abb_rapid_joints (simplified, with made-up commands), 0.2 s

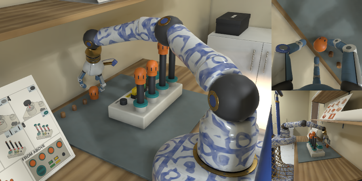R joints 42 73 59 58 -77 61 -95, 717 -245 898, 29 -24 -93, -29 90 -33, 67, tips 0 -42 147, 36 21 146, -36 20 147. Torso joints 561. Base. Camera -70 606 1433, 49 -75 -45, -84 -54 -2
MoveAbsJ [41.6,73.5,59.2,58.0,-77.3,60.6,-95.0], v10, fine, tool0;
g_MoveTo 66.7;
Set_thumb [0.0,-41.6,146.7];
Set_index [35.8,20.6,146.4];
Set_middle [-35.9,20.1,146.9];
Set_torso [560.7];
Set_base [0.0,0.0,0.0];

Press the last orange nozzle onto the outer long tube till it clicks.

MoveAbsJ [41.1,74.7,58.1,57.8,-77.8,59.3,-94.4], v100, fine, tool0;
g_MoveTo 67.0;
Set_thumb [0.0,-40.9,146.8];
Set_index [36.1,20.6,146.4];
Set_middle [-36.1,20.2,146.9];
Set_base [0.0,0.1,0.0];
